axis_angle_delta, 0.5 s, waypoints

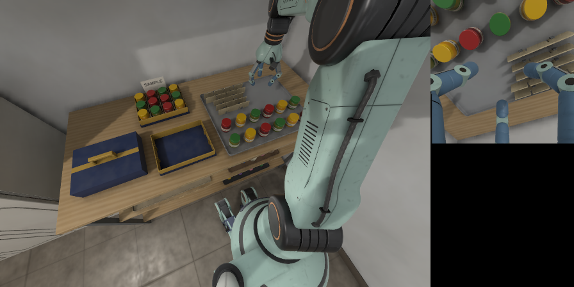R 460 -207 1022, -1 -1 -100, 82 57 -1, 64, tips 0 -42 147, 34 20 147, -34 19 147. Base. Camera 36 185 1433, 44 -19 -88, -39 -92 0

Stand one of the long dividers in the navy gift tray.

position: 13.4 8.6 -9.1; rotation: -0.01 -0.01 -1.00 34.1; gripper: 6.0; thumb: 0.0 0.4 0.0; index: -0.1 -0.1 0.0; middle: 0.1 0.0 0.0
